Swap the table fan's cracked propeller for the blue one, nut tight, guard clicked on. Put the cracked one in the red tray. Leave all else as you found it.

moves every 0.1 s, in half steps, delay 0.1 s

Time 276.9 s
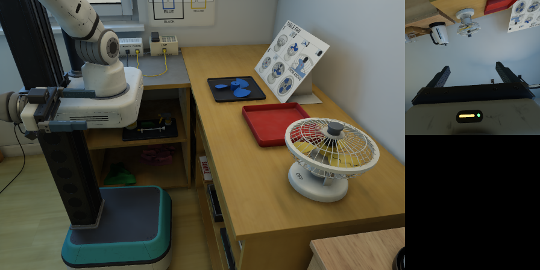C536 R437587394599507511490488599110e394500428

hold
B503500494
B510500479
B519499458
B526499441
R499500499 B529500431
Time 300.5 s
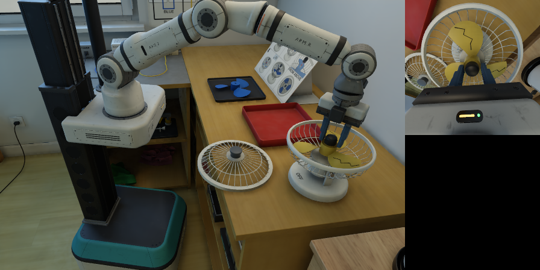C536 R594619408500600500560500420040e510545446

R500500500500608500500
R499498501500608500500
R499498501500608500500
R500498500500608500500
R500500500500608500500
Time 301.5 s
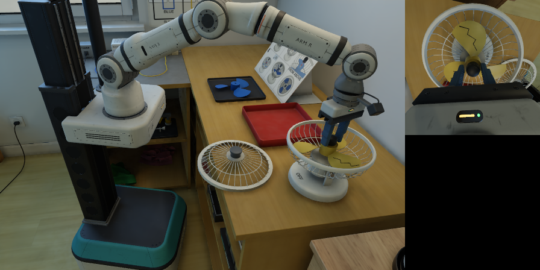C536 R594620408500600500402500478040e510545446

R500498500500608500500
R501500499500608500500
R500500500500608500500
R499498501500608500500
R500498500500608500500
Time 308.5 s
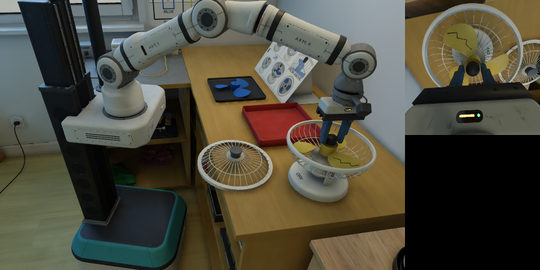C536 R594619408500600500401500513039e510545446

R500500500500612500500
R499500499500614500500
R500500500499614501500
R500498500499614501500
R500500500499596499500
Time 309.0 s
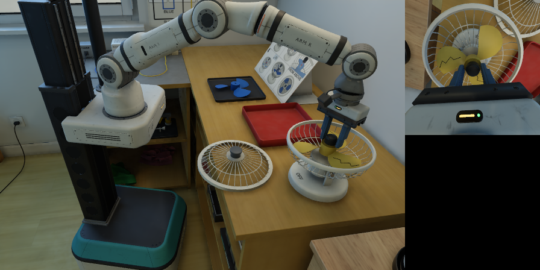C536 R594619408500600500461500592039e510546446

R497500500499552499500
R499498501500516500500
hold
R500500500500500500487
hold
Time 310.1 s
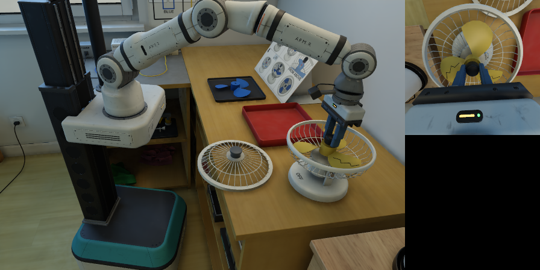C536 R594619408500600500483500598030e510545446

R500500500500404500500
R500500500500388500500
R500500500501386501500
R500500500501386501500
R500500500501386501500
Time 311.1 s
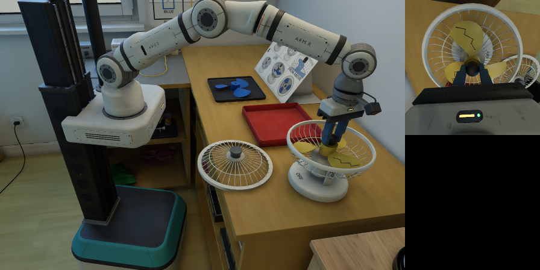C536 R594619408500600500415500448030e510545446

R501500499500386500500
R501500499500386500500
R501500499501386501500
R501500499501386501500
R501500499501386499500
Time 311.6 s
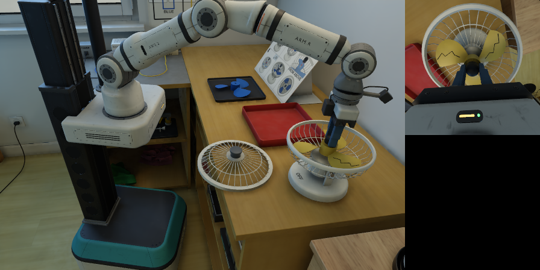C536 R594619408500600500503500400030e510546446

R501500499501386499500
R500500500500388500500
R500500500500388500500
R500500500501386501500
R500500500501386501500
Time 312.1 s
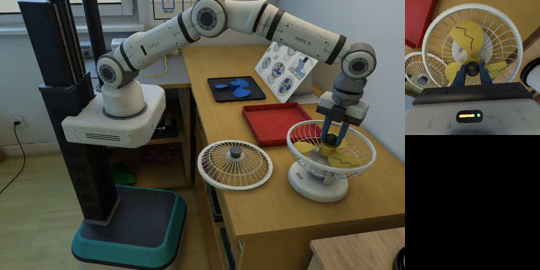C536 R594619408500600500588500452030e510545446

R500500500501386501500
R500500500500386500500
R500500500500386500500
R500500500501386501500
R500500500501404501500
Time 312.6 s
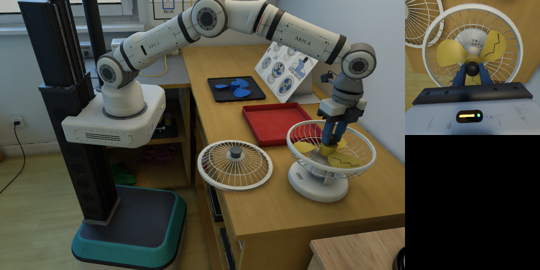C536 R594619408500600500585500553030e510545446

R500500500500448500500
R500500500500484500500
hold
hold
R500500500500500500510
R500500500500500500509
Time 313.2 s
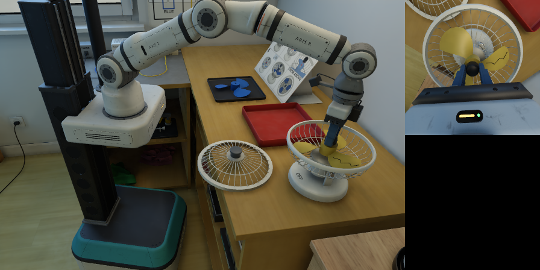C536 R594619408500600500563500578030e510545446

hold
hold
R500498500500518500500
R500498500500560500500
R500500500500596500500
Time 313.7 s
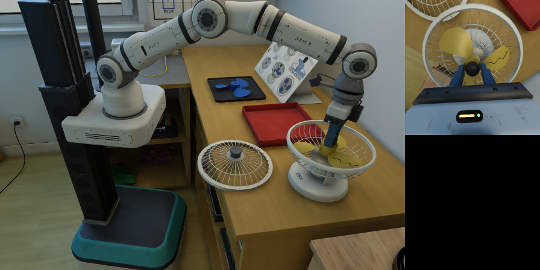C536 R594619408500600500570500571039e510545446

R500500500499610499500
R500500500499614499500
R500498500500614500500
R500500500500614500500
R500500500500614500500
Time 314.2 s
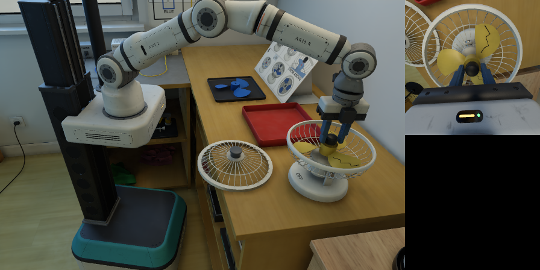C536 R594619408500600500597500477039e510545446

R499498501500612500500
R500498500499612501500
R500500500499614501500
R500500500500614500500
R497500500500614500500
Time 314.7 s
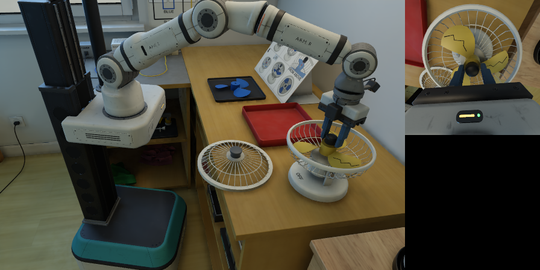C536 R594619408500600500529500404039e510545446

R499500499500614500500
R500500500500612500500
R500498500500612500500
R499498501500614500500
R500500500497614500500
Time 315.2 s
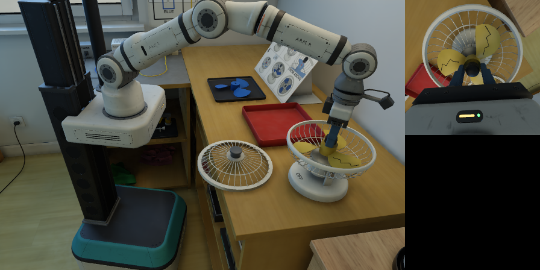C536 R594619408500600500432500427039e510545446

R500500500499614501500
R500500500500614500500
R500500500499612499500
R499498501499612499500
R499498501500614500500
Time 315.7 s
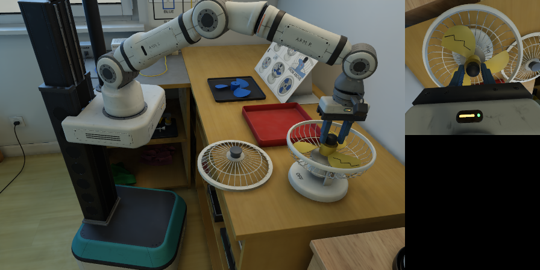C536 R594619408500600500403500522039e510545446

R499500499500614500500
R501500499500614500500
R500498500500614500500
R499500501500596500500
R499500501499552501500
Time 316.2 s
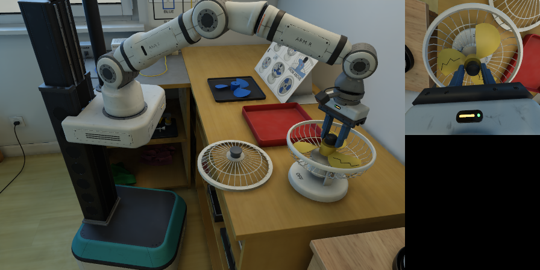C536 R594619408500600501470499595039e510546446

hold
R500500500499502499500
R499500499499500499487
hold
hold
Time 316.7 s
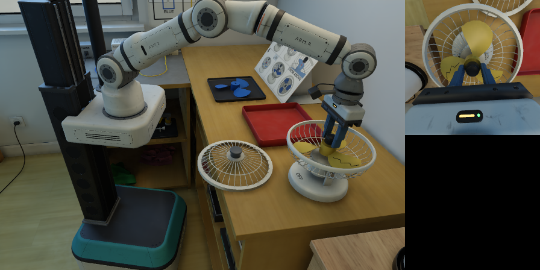C536 R594619408500600500484500599034e510545446

hold
hold
hold
R501500499500482500500
R501500499501440501500
R501500499503404500500
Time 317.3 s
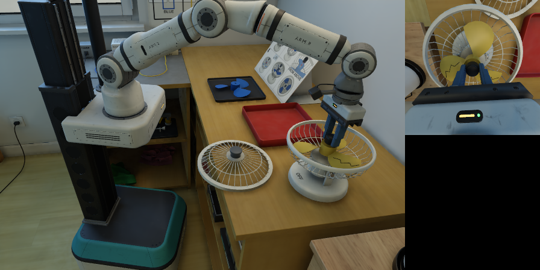C536 R594619408500600500466500594030e510545446

R501500499501388499500
R500500500501386499500
R500500500500386500500
R500500500501386501500
R500500500501386501500
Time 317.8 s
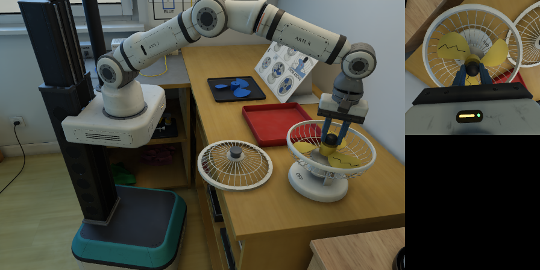C536 R594619408500600500402500518030e510545446

R500500500501386501500
R500500500501386501500
R500500500500386500500
R500500500500386500500
R500500500501386501500
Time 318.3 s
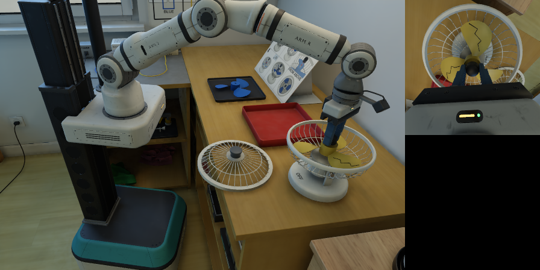C536 R594619408500600500435500424030e510545446

R500500500501386501500
R500500500500386500500
R500500500500386500500
R500500500501388501500
R500500500501388501500
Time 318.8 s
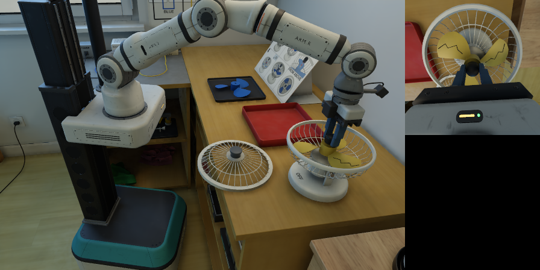C536 R594619408500600500534500406030e510545446

R500500500501386501500
R500500500503386500500
R500500500503386500500
R500500500501386501500
R501500499500386500500
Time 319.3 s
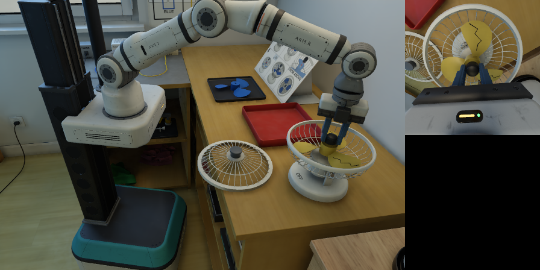C536 R594619408500600500598500482030e510545446

R501500499500386500500
R501500499500386500500
R501500499500386500500
R501500499500404500500
R501500499500448500500
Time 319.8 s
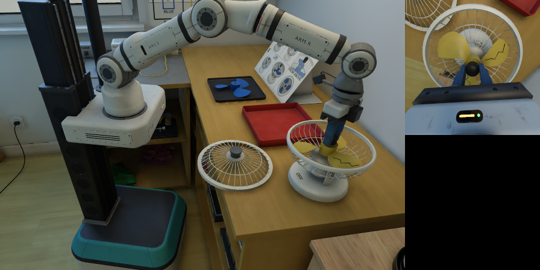C536 R594619408500600500568500573030e510545446

R501500499500484500500
hold
hold
R500500500500500500500
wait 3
R500500500500500500510
R500500500500500500509
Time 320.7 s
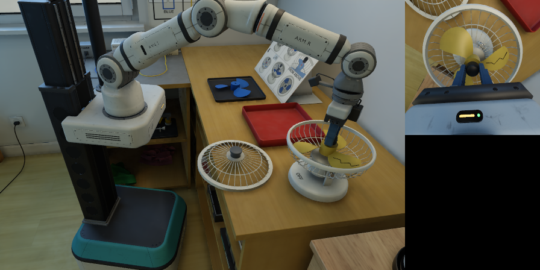C536 R594619408500600500562500579030e510545446

hold
hold
R500500500500512500500
R500498500500552500500
R500498500500590500500
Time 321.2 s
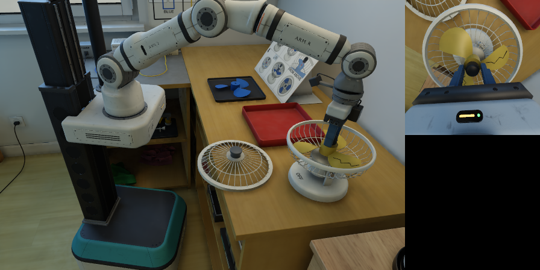C536 R594619408500600500574500568039e510545446

R500498500500608500500
R500500500500612500500
R500500500500612500500
R500500500499612501500
R500498500499612501500
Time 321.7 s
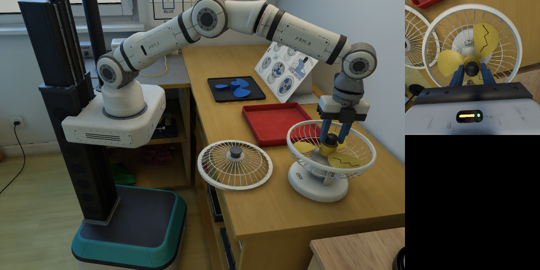C536 R594619408500600500596500473039e510545446

R500500500500612500500
R497500500500612500500
R497498500500612500500
R500498500500612500500
R500500500500612500500
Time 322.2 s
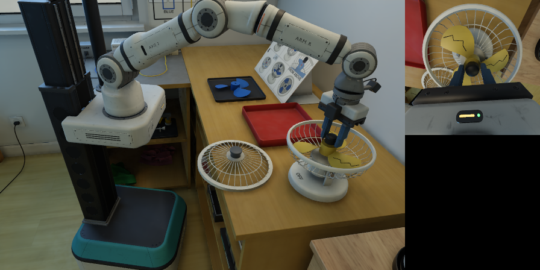C536 R594618408500600500526500403039e510545446

R500500500500612500500
R500500500499612501500
R500498500499612501500
R500500500499612499500
R499500501499612499500
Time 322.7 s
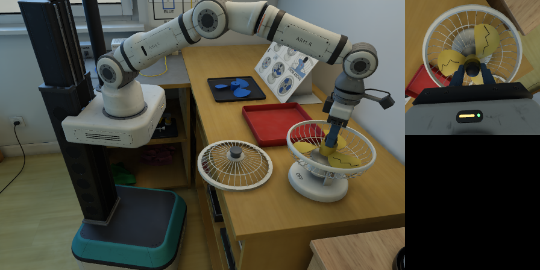C536 R594619408500600500430500429039e510545446

R499498501500612500500
R500500500500612500500
R500500500500612500500
R500498500500612500500
R500498500500612500500
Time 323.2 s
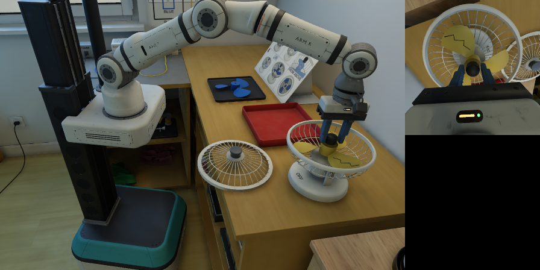C536 R594618408500600500403500524039e510546446

R499500499500612500500
R499500499497612500500
R500500500497612500500
R500500503500612500500
R499500501500612500500
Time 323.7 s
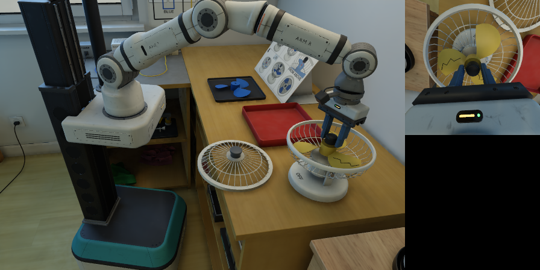C536 R594619408500600500471500596039e510545446

R499498499500602500500
R500498500500562500500
hold
hold
R500500500499500499485
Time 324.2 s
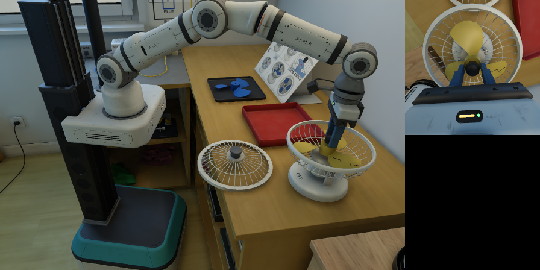C536 R594619408500600500518500598039e510546446

hold
hold
hold
R500498500500488500500
R500498500500450500500
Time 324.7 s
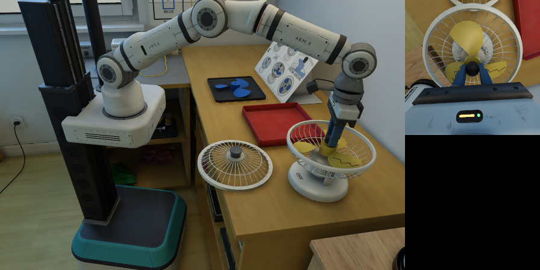C536 R594619408500600500516500599030e510545446

R500498500500410500494
R500498500501392501500
R500498500501388501500
R500498500500388500500
R500498500501388501500
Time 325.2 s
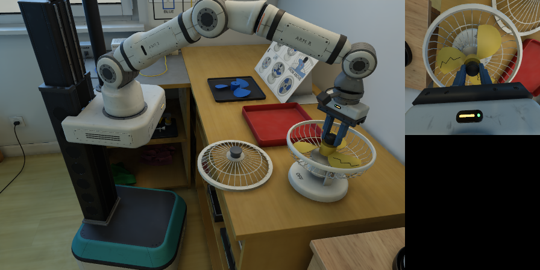C536 R594619408500600500430500571029e510545446

R500498500501388501500
R501498499503388500500
R501498499501388501500
R501498499500388500500
R501498499500388500500
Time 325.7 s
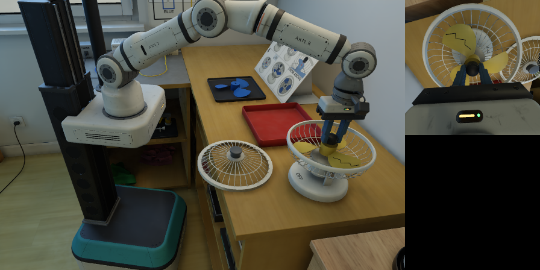C536 R594619408500600500403500476029e510545446

R501498499501388501500
R501498499501388501500
R501498499500388500500
R501498499500388500500
R501498499500388500500
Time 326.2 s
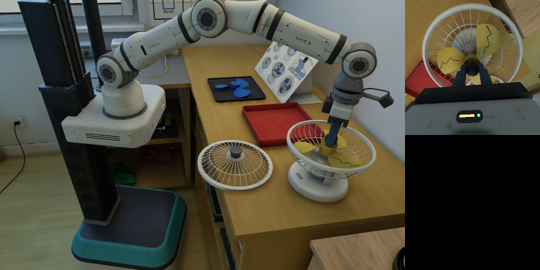C536 R593619408500600500471500404029e510545446

R501498499500388500500
R503498500501388499500
R503498500501388499500
R503498500500388500500
R503498500501388501500
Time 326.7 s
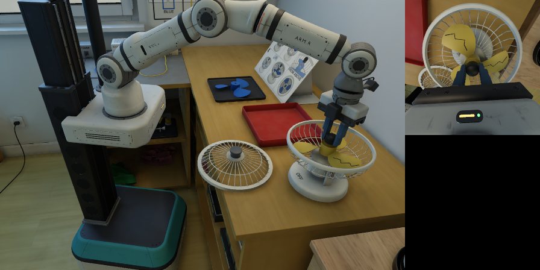C536 R594618408500600499567500426029e510545446

R503498500503388500500
R501498501503388500500
R501498501500398500500
R501498501500438500500
hold
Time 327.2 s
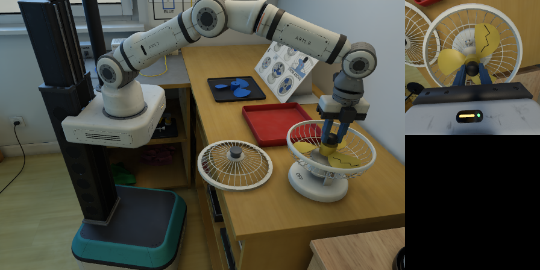C536 R594618408500600500600500505029e510545446

hold
R501498501500492500500
R501498501500454500500
R501498501501412501500
R500498500501392501500
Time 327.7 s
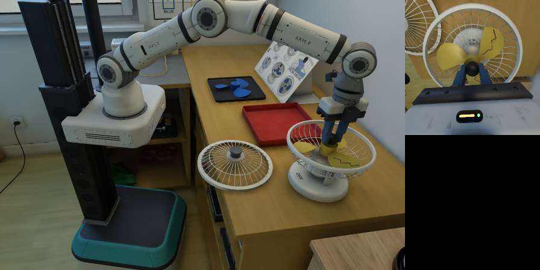C536 R594618408500600500592500538029e510545446

R500498500500396500500
R500496500500434500500
R500492500500474500500
hold
hold
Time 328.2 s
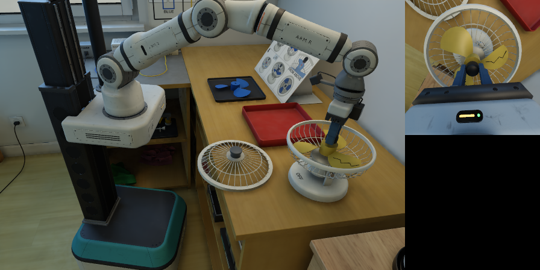C536 R594617408500600500562500578029e510545446

hold
R499482501500502500500
R497462500500508500500
R490446495500524500500
R476444486500540500500
R452462471500554500500
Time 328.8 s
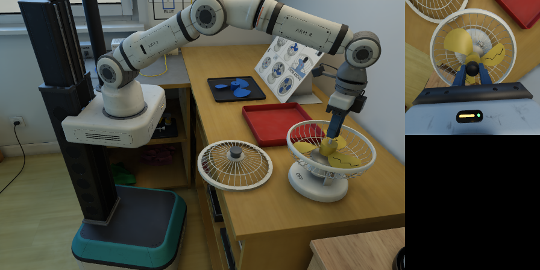C536 R593609407500600500571500570029e507541446

R430484456500564500500
R418496450500570500500
R418500450500570500500
R418500453500570500500
R418500453500570500500
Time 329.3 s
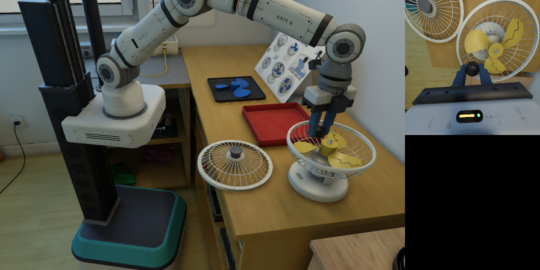C536 R574606395501600500599500517029e494528442

R420498452500568503500
R420500452500568503500
R425512455500568500500
R434526461500564500500
R453548473499554501500
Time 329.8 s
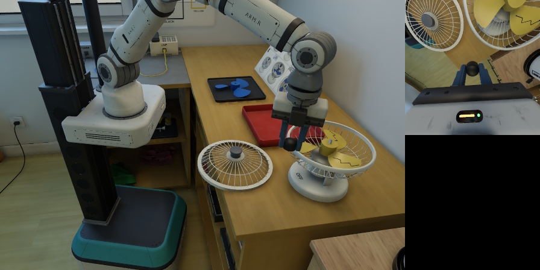C536 R553608383501600500589500455029e483522438

R474570483499542501500
R489582494500532500500
R496582498500526500500
R500580500500524500500
R501582501500522500500
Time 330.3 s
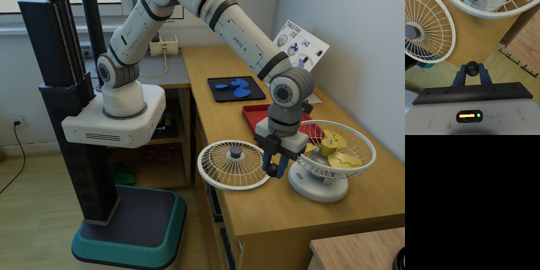C536 R547627379500600500568500427029e486527434

R499584501500522500500
R500582500499522499500
R500576500499522499500
R500572500500520500500
R500554500500514500500
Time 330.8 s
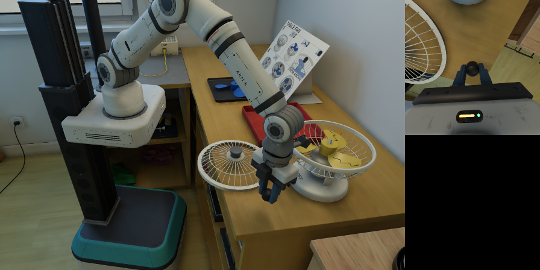C536 R548649379500600500552500415029e492536429

R500536500
R499524501500502500500
R500520500
R500512500
hold
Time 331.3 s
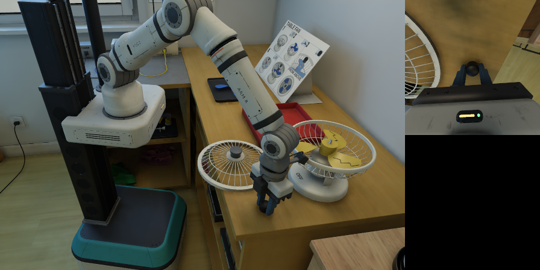C536 R548657379500600500548500412029e494540427

hold
R500502500500500500519
hold
hold
hold
hold
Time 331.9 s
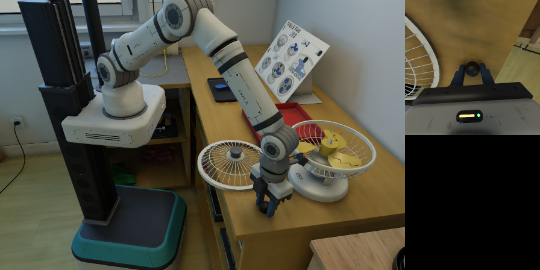C536 R548658380500600500548500412045e494540427

hold
R500486500500502500500
R500462500499506499500
R500434500499510496500
R500410500500512494500
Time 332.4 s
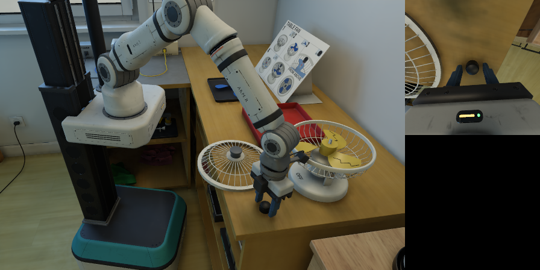C536 R548653380501600500545499411048e491535429

R501396499500514494500
R501392499500516494500
R503390500500516494500
R504390502502516493500
R512394508502520493500
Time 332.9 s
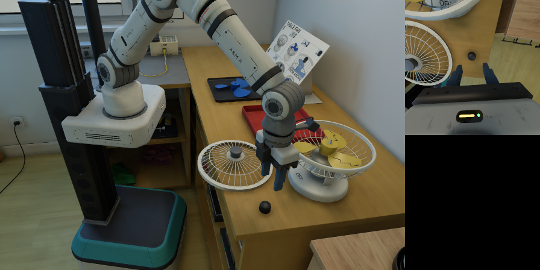C536 R548624379507600499532497405048e482522436

R528400518500526492500
R548414532500530489510
R566434548501536486500
R580458557501538483500
R587478561501538483500
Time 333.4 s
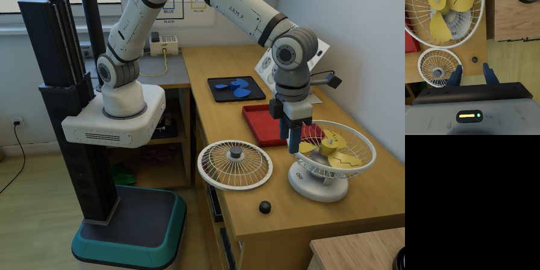C536 R560602388517599497505496400058e480517445

R591492563499538484500
R591498563501538486500
R588500563501538486500
R581504558501536486500
R565518544501528486500
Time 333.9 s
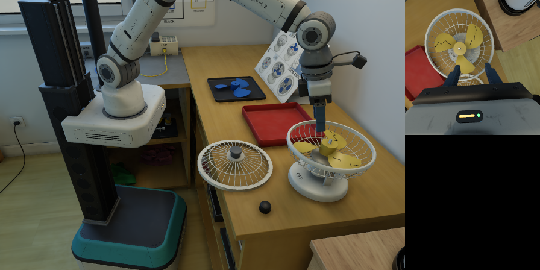C536 R583600405527596489470498405058e489519453

R539540521500518492500
R521550502502510496500
R519546494
R514528492
R507512496
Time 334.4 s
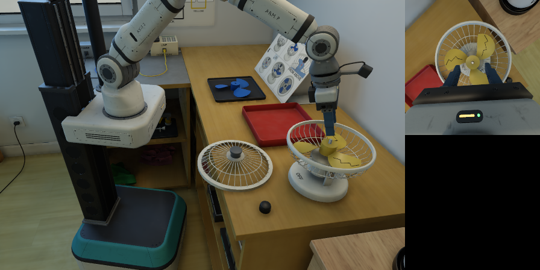C536 R593610408531594486458500409058e495524453

R501500499499500499500
hold
hold
R506518497
R512534495
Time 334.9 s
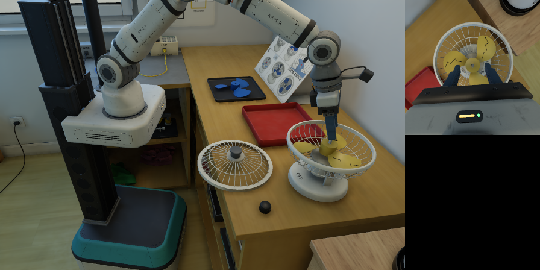C536 R594611408531594486458500409058e496525452

R513540493
R509536497
R503532500
R500528500
R499518499
